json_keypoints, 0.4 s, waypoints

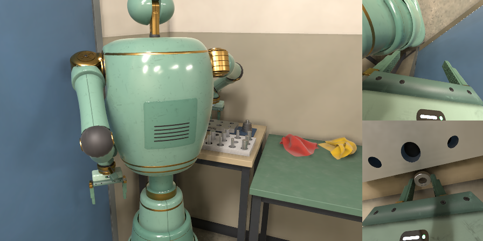R 562 -482 872, 15 -13 -98, 64 77 0, 41. L 34 205 774, 0 0 -100, 0 100 0, 110. Base. Camera -1053 256 1448, 90 -29 -31, -31 -95 0
{"right": {"points": [543.5, -466.9, 989.4, 542.2, -505.7, 871.8, 581.5, -458.6, 871.8]}, "left": {"points": [34.1, 205.4, 894.4, 33.7, 270.4, 774.4, 33.5, 140.4, 774.5]}, "base": [0.0, 0.0, 0.000]}

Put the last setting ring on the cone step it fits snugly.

{"right": {"points": [512.0, -480.8, 1037.0, 513.3, -516.0, 919.5, 547.1, -477.4, 919.5]}, "left": {"points": [33.9, 205.5, 894.5, 33.5, 270.4, 774.5, 33.3, 140.4, 774.6]}}
